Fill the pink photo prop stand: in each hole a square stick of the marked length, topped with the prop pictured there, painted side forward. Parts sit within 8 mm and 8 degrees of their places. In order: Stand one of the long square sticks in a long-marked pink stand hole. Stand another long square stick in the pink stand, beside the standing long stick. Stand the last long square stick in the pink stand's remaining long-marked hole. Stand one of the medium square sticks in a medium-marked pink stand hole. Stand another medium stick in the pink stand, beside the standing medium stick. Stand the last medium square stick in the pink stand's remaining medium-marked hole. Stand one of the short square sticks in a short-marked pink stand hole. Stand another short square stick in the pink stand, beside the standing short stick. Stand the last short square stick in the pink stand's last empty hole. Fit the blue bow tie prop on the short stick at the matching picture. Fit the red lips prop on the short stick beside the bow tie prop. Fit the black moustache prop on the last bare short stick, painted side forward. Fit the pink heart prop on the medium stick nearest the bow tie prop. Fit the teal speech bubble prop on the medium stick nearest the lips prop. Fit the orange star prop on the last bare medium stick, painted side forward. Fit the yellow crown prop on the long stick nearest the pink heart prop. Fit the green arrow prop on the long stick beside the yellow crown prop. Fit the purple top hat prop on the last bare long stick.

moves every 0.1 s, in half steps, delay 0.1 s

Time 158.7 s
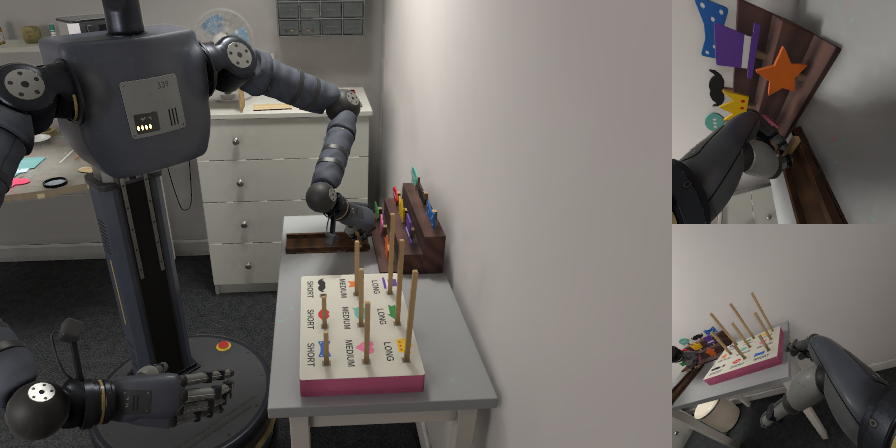C528 R442648408530546584595492471096t515488623i521606624m504606625r487607622l472604602e347605421 L513673563494582557400500490000t515462624i516444626m506456569r490460561l479460555e503595604

hold
L500490500t502488496m500500497r500500497l500499498
L498476498498500500500
L495462488492500499500m500500497r499499498l500499498
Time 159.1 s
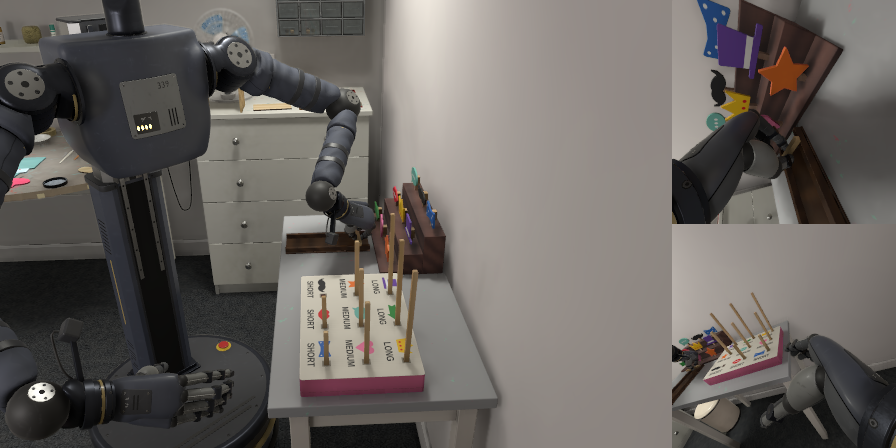C528 R442648408530546584595492471096t515488623i521606624m504606625r487607622l472604602e347605421 L512671563494582557400500491000t515462624i516444626m506456566r491460558l479460553e503594605

L492454477484500497500
L489458465474500498500
L484468455468500499500m500499498r500499499l500499499
L482474449466500497500
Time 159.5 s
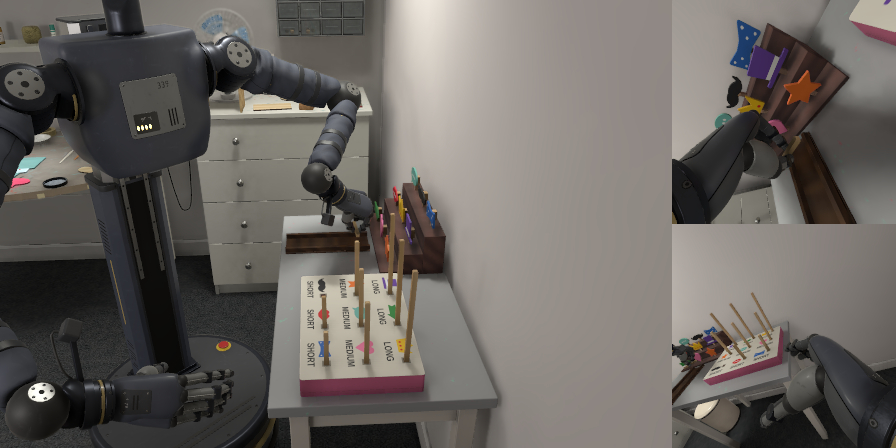C528 R442648408530546584595492471096t515488623i521606624m504606625r487607622l472604602e347605421 L510663557496590544400500491000t515462624i516444626m506456564r490459557l478459552e503591607

L484476447464500497500
L485476445464500497500r500498499
L485476445464500497500
L489476445462500497500
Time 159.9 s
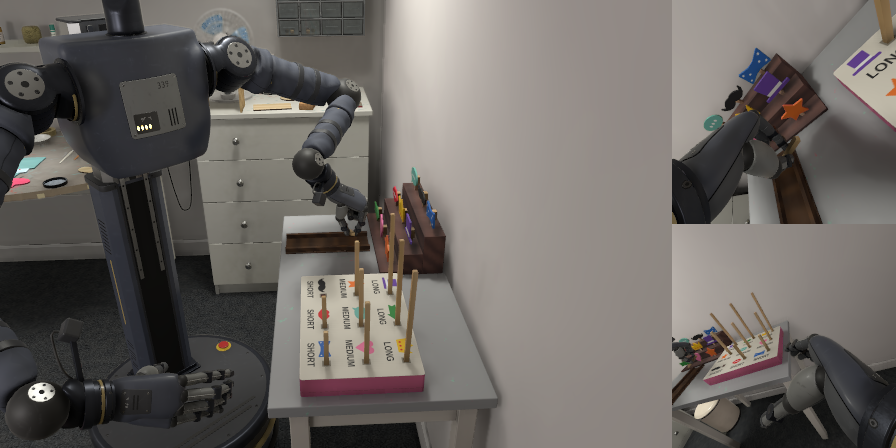C528 R442648408530546584595492471096t515488623i521606624m504606625r487607622l472604602e347605421 L507658544498598518400500491000t515462624i516444626m506455562r490457556l478458551e503589608

L491474447464500497500
L493474444464500497500
L495476442462500497500e502496500
L495476442462500497500e502498498
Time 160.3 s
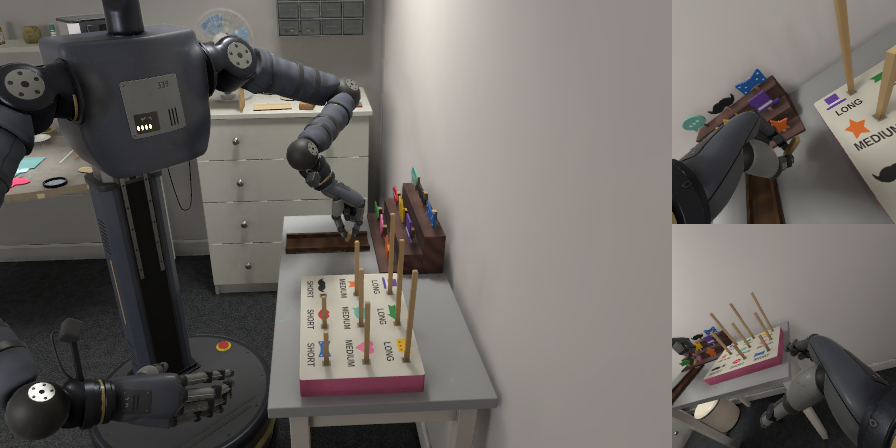C528 R442648408530546584595492471096t515488623i521606624m504606625r487607622l472604602e347605421 L505652530500599490400499491000t515462624i516444626m506455562r490457556l478458551e503589609

L495476444464500497500e500504498
L491480445464500497500e498510496
L487484447464500497500
L482488447464500497500t503488496
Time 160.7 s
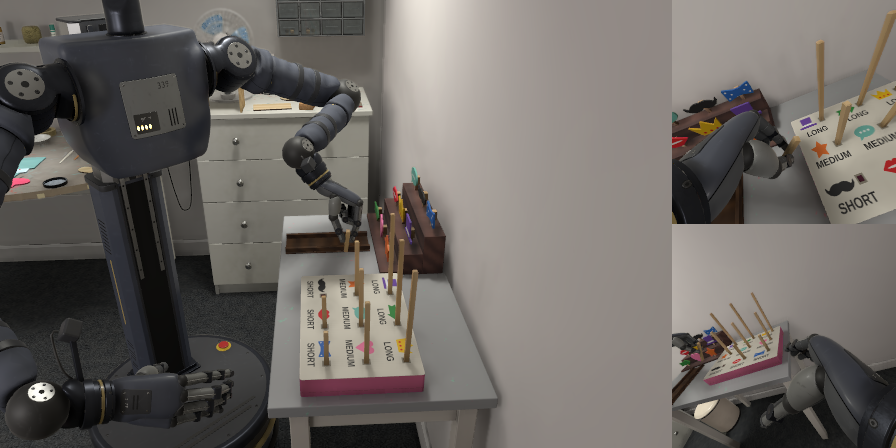C528 R442648408530546584595492471096t515488623i521606624m504606625r487607622l472604602e347605421 L504647517502593463400499491000t515462624i516444626m506455562r490457556l478458551e503590608

L478492448462500497500
L474498450462500497500
L470504452464500497500
L466506453464500497500
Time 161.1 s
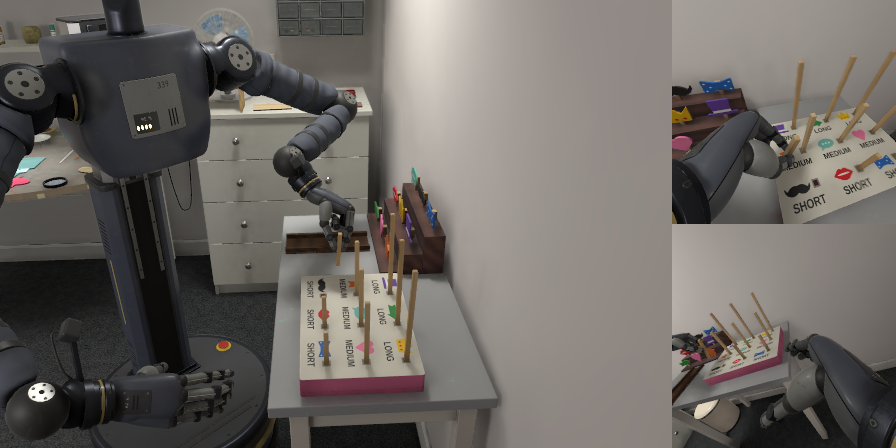C528 R442648408530546584595492471096t515488623i521606624m504606625r487607622l472604602e347605421 L499646504504579438400499492000t516463624i516444626m506455562r490457556l478458551e501596606

L464510455464500497500e478548482
L469514461470500497500e480544482
L477518470478500498500e479538486
L487524483486500499500e483526491
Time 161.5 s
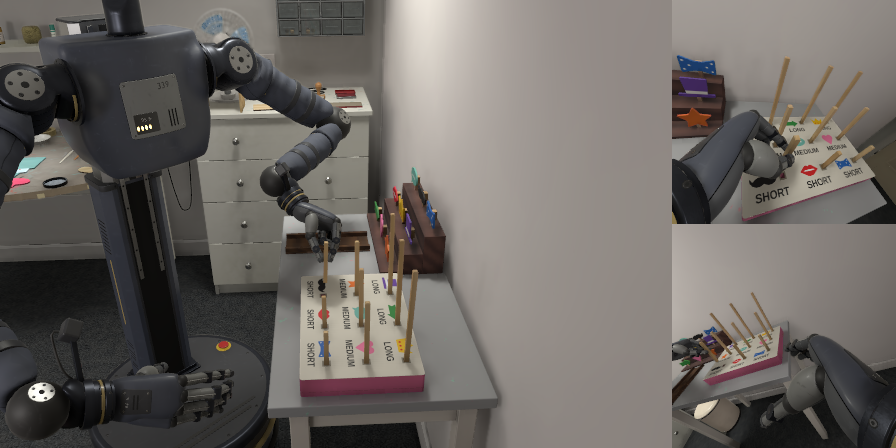C528 R442648408530546584595492471096t515488623i521606624m504606625r487607622l472604602e347605421 L491648493506560420400499492000t516463624i516444626m506455562r490457556l478458551e495609602

L494524495e490514495
L498514498498500500500
L500504500
hold
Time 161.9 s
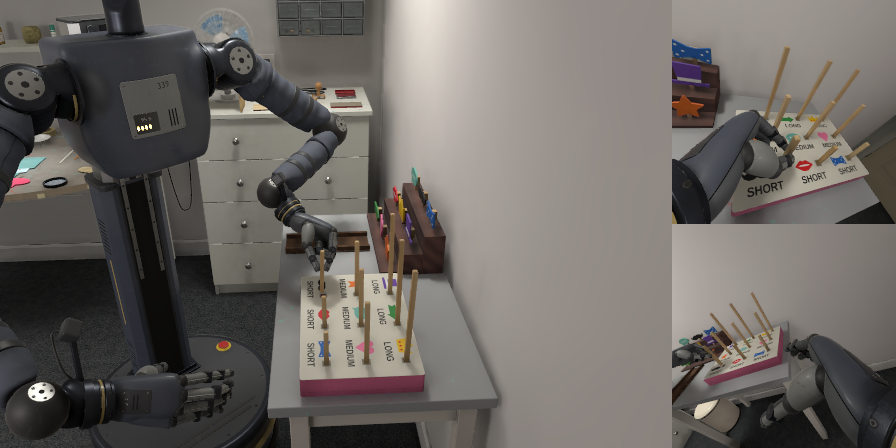C528 R442648408530546584595492471096t515488623i521606624m504606625r487607622l472604602e347605421 L490651493506557418400499492000t516463624i516444626m506455562r490457556l478458551e494611601

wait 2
L500506500502496496500
L500512498503492494500
L500518498502494496500
L500520500
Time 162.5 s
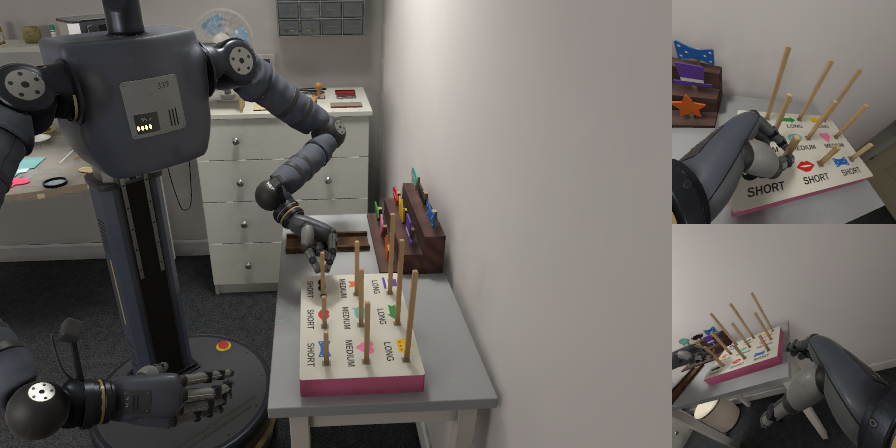C528 R442648408530546584595492471096t515488623i521606624m504606625r487607622l472604602e347605421 L490653492510558419401501489000t516463624i516444626m506455562r490457556l478458551e492613600

L500514500
hold
hold
hold
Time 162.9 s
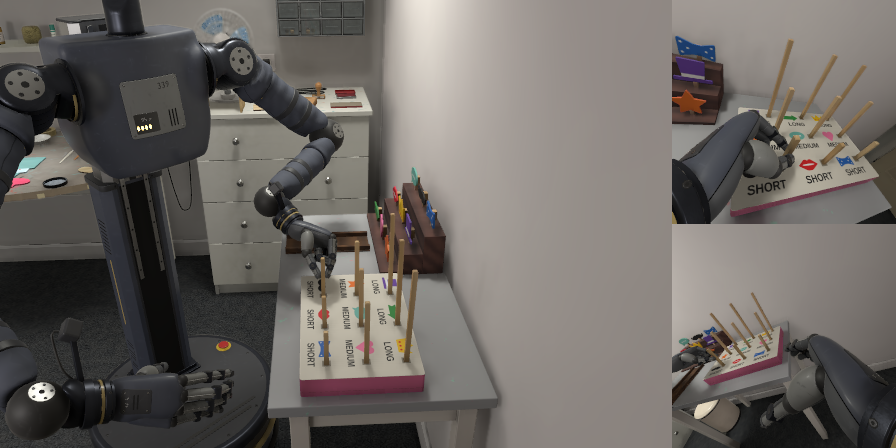C528 R442648408530546584595492471096t515488623i521606624m504606625r487607622l472604602e347605421 L491655492511558419401502488000t516463624i516444626m506455562r490457556l478458551e491614599

hold
L500512500
L500522500
L498526500502500502500
L500524500
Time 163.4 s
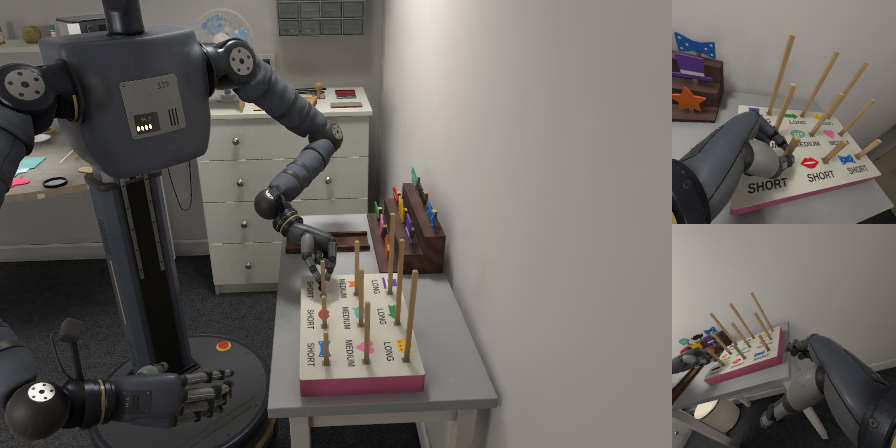C528 R442648408530546584595492471096t515488623i521606624m504606625r487607622l472604602e347605421 L490658492511558419401502488000t516463624i516444626m506455562r490457556l478458551e491615599

L500516500
hold
hold
hold
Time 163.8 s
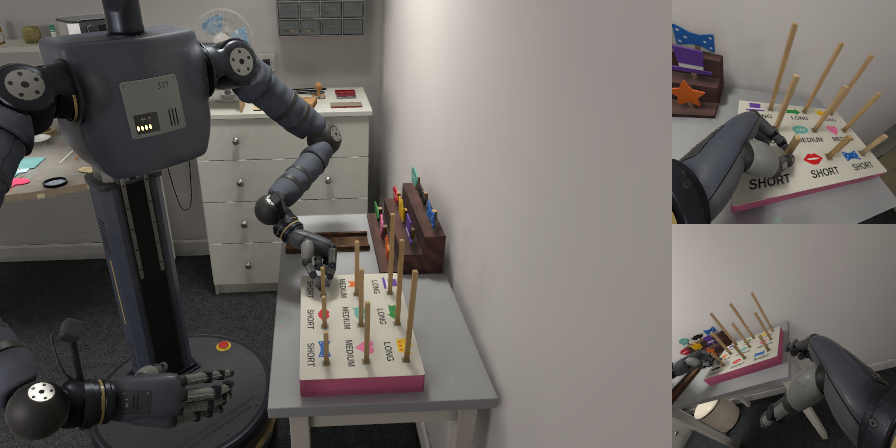C528 R442648408530546584595492471096t515488623i521606624m504606625r487607622l472604602e347605421 L490661492510559420401501488000t516462624i516444626m506455562r490457556l478458551e490616599

Lt501494499i501507498
Lt499500500i500501500
Lt500501500i500498500
Lt500503500i500497500
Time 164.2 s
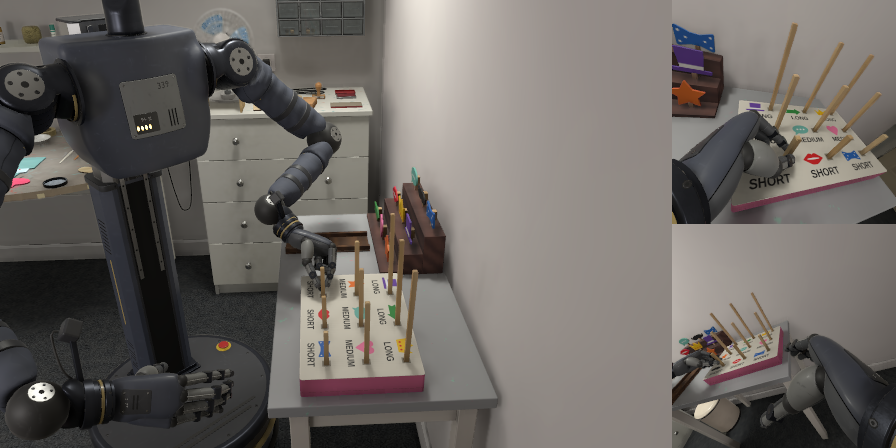C528 R442648408530546584595492471096t515488623i521606624m504606625r487607622l472604602e347605421 L490661492510559420401501488000t516464625i516443626m506455562r490457556l478458551e490616599

Lt500504500i499496500
hold
Lt500501500i499497500m500500502r500501502l500501501
Lm500501507r500502506l501502505
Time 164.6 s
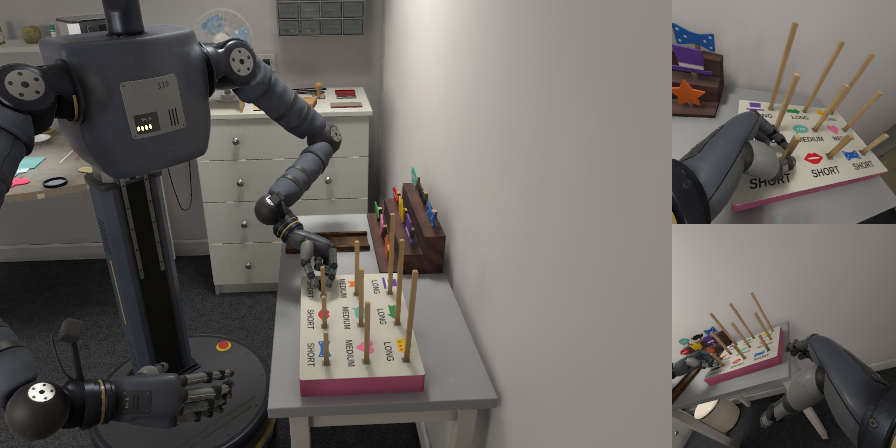C528 R442648408530546584595492471096t515488623i521606624m504606625r487607622l472604602e347605421 L490661492510559420401501488005t516467625i516439626m506455562r490457556l478458551e490616599

Lt499500500i500499499m500501505r500502504l500501504
Lm500501508r500503504l501502504
L501496506r500502504l501502503
L499490514m500500505l501501503
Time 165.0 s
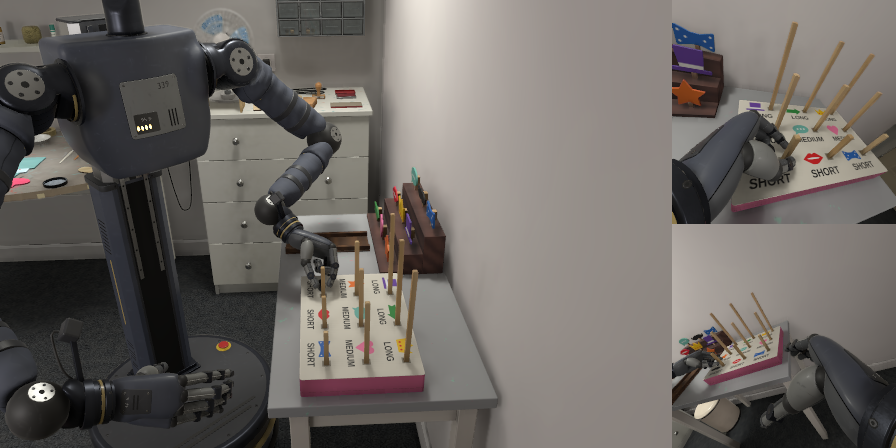C528 R442648408530546584595492471096t515488623i521606624m504606625r487607622l472604602e347605421 L490661493510559420401501488005t515467625i516438625m506457572r490461562l479461556e490616599

L498482526e512478519
L501472540502500500500r500500502l500500501
L516468549510498497500t500505500i499496500m500500501l500500501
L538470551520498494500r500499501l500500501
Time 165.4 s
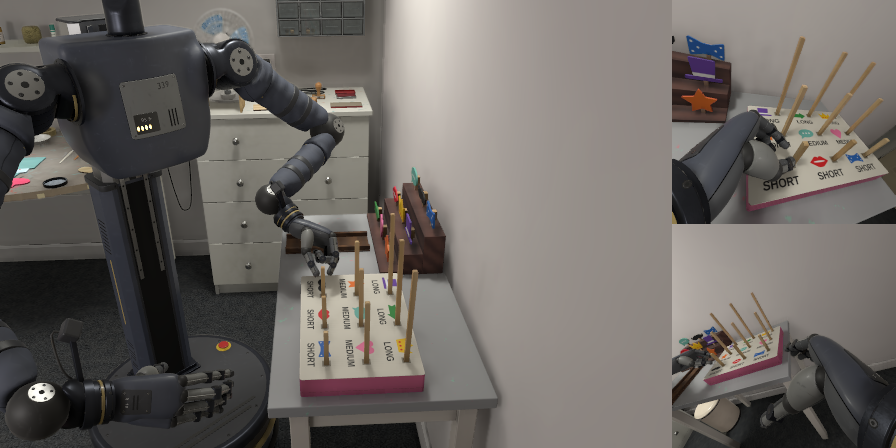C528 R442648408530546584595492471096t515488623i521606624m504606625r487607622l472604602e347605421 L491657499510560421401501488005t515467625i516438625m506456574r490461565l479461558e492611603

L557470555526498494500r500499501
L567468561532496493500i500499500
L571468560533496491500e528420528
L575468558533496491500
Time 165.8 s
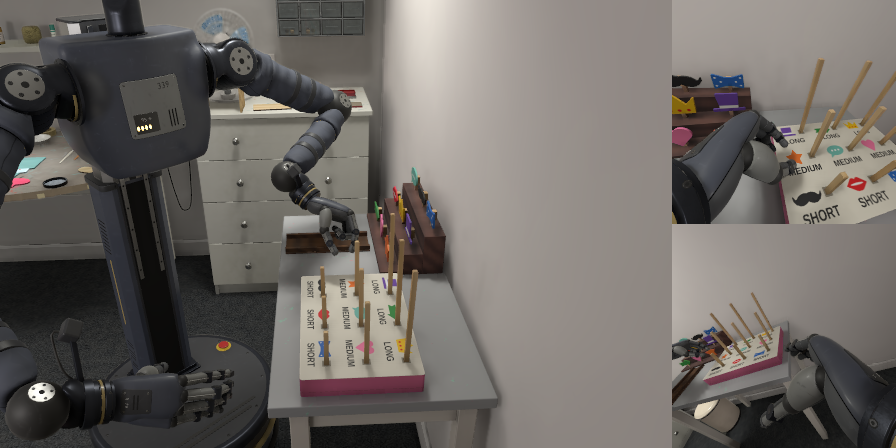C528 R442648408530546584595492471096t515488623i521606624m504606625r487607622l472604602e347605421 L506650514516577438401511487011t515472625i515435625m506456574r490460566l479461559e499593613

L579466556535496491500
L581466551535496491500
L582468547535496491500
L584468545535496491500
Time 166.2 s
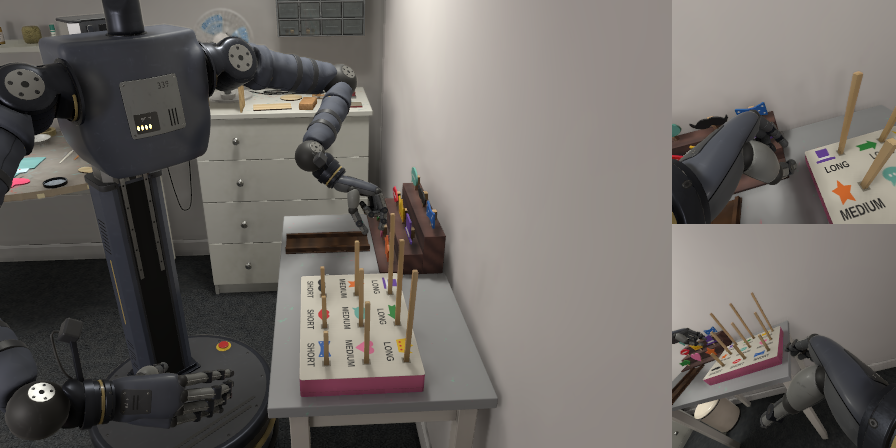C528 R442648408530546584595492471096t515488623i521606624m504606625r487607622l472604602e347605421 L521644525523588457403519488011t515472625i515435625m506456574r490460566l479461559e501582617

L586468543533496491500
L588470541533496491500
L587470535533496491500
L585472529531496491500
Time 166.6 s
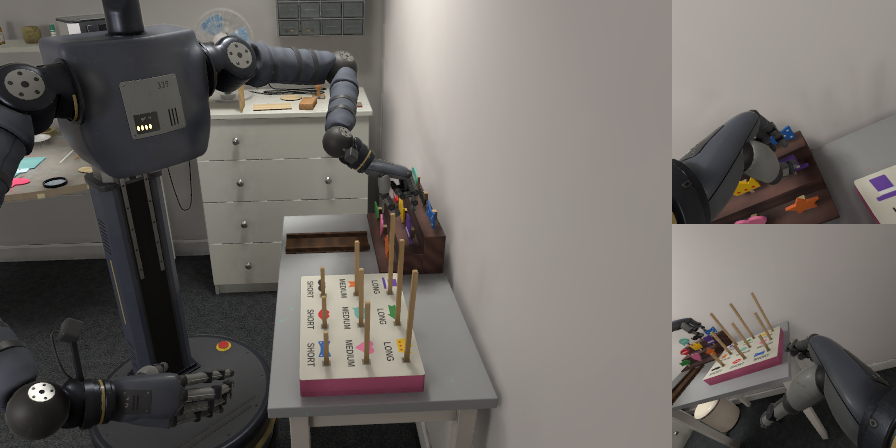C528 R442648408530546584595492471096t515488623i521606624m504606625r487607622l472604602e347605421 L543636536530594485405529492011t515472625i515435625m506456574r490460566l479461559e501573619

L570482524528496494500
L554498518522498494500
L533512511514498497500
L514520505
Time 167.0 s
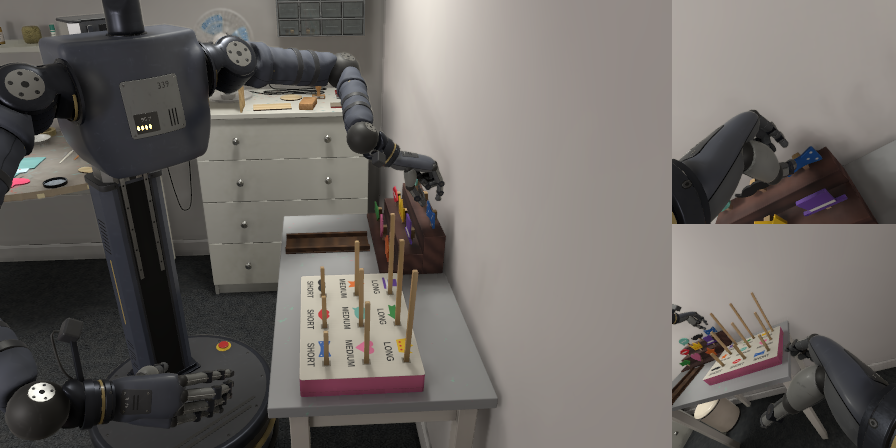C528 R442648408530546584595492471096t515488623i521606624m504606625r487607622l472604602e347605421 L556635541533594501406533495011t515472625i515435625m506456574r490460566l479461559e503575616

L504518502502500498500
hold
hold
hold
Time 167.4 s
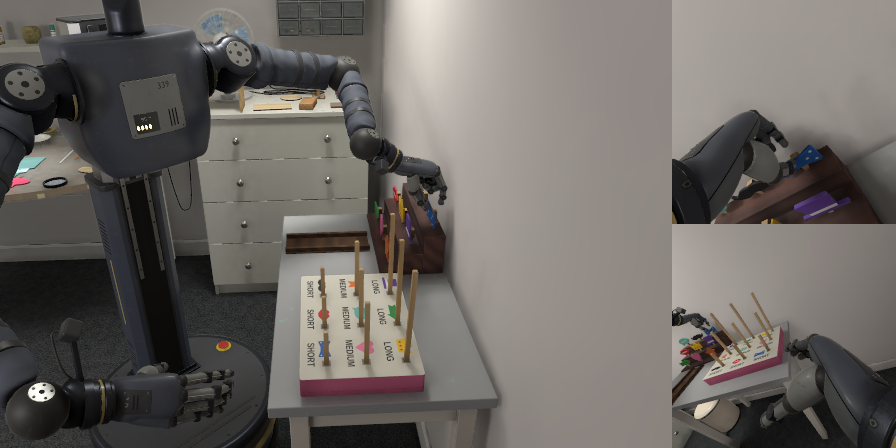C528 R442648408530546584595492471096t515488623i521606624m504606625r487607622l472604602e347605421 L556638541534594502406534495011t515472625i515435625m506456574r490460566l479461559e503576616

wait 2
L500512500
L500522500
L500526500
L500522500498500500500
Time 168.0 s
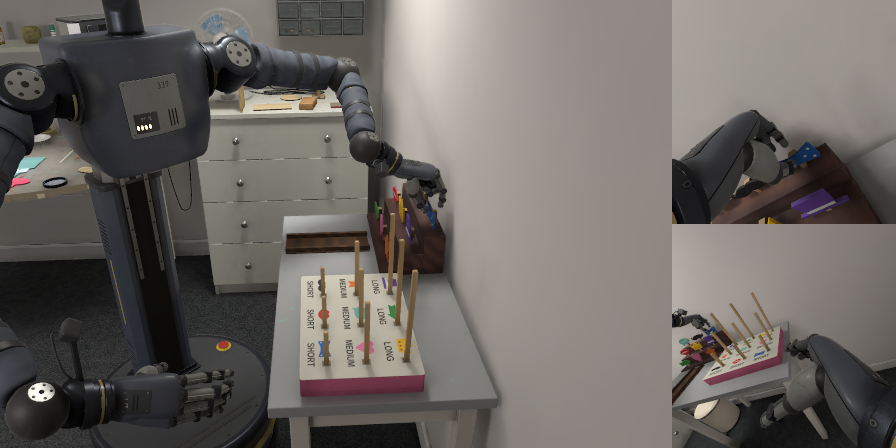C528 R442648408530546584595492471096t515488623i521606624m504606625r487607622l472604602e347605421 L556641542534594502406534495011t515472625i515435625m506456574r490460566l479461559e503578615

L498514500
hold
L500500500
Lt500495500i500503500
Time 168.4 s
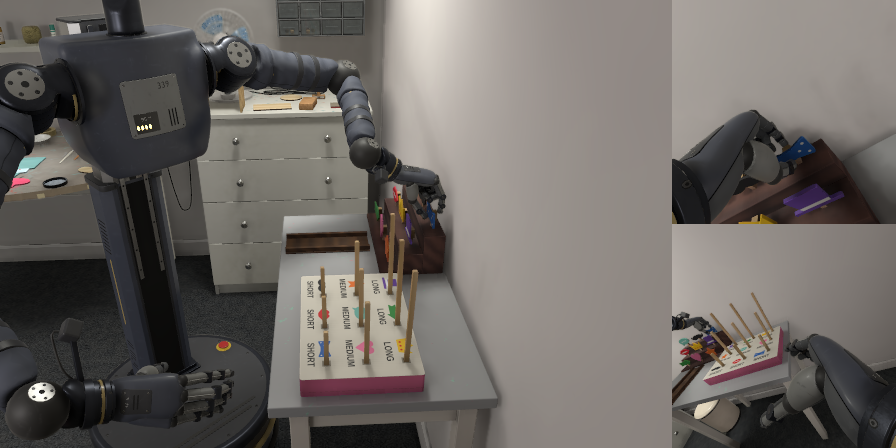C528 R442648408530546584595492471096t515488623i521606624m504606625r487607622l472604602e347605421 L556643541534594501406534495011t515472625i515435625m506456574r490460566l479461559e503579615

Lt500494500i500504500
Lt500494500i500504500
Lt500495500i500505500
Lt500496499i500503499
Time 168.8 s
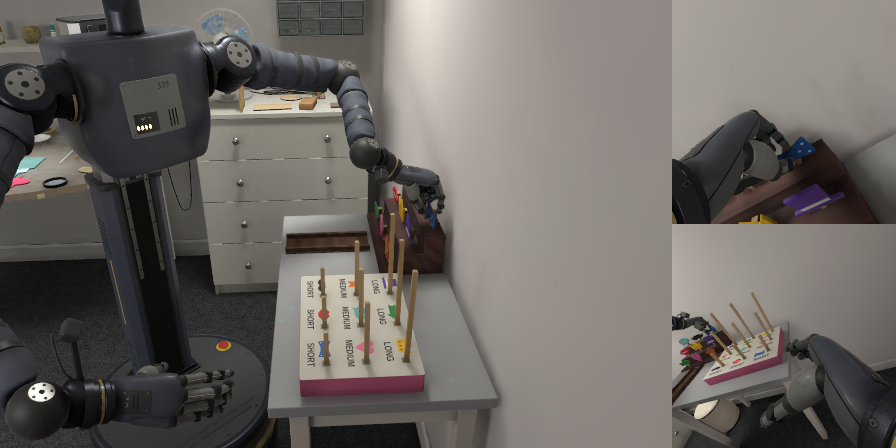C528 R442648408530546584595492471096t515488623i521606624m504606625r487607622l472604602e347605421 L556643541534594501406534495006t515468625i515437626m506456574r490460566l479461559e503579615

Lt501490497i501509497m500500498r500500498l500499499
Lt502485494i503514494m500500497r500500497l501500497
Lt502484494i503514495m500500497l501499497
Lt501483494i502515495m500500497r500500497
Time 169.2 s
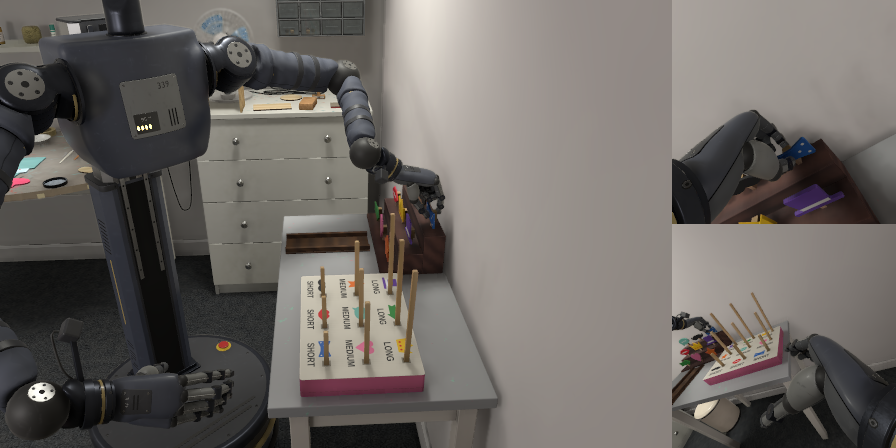C528 R442648408530546584595492471096t515488623i521606624m504606625r487607622l472604602e347605421 L556643541534594501406534495004t515466624i516439625m507456572r490460564l479461557e503579615

Lm500500497r500500497l500500498
Lt501484495m500500497l500500498
Lt502484495m500500497r500500497l500500498
hold
L500498500m500500497r500499497l500499498
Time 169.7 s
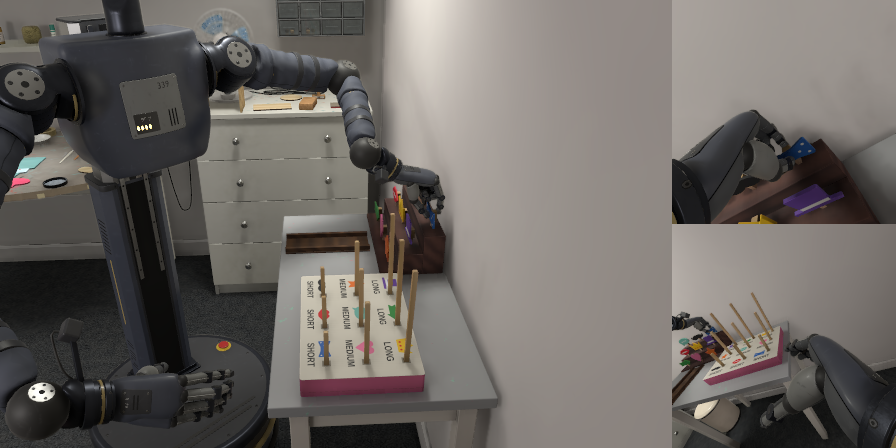C528 R442648408530546584595492471096t515488623i521606624m504606625r487607622l472604602e347605421 L556643541534594501406534495003t515466624i516439625m507456568r491460560l479460554e503579615

L500488500
L500474500m500500497l500499498
L500458500m500500497r499499499
L498448498
